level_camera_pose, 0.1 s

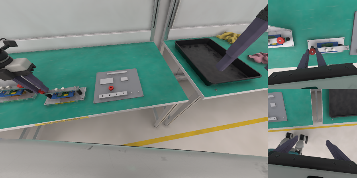R 317 163 198, 0 100 0, 100 0 -6, 128. L -471 370 263, 0 100 0, 97 0 23, 28. Base. Camera 449, 0 81 59, 100 0 0
R579541299500600500600500494128 L382592316500600500597500523028 B500500500

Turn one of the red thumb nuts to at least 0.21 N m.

R579541300 L382593316500600499599500489043
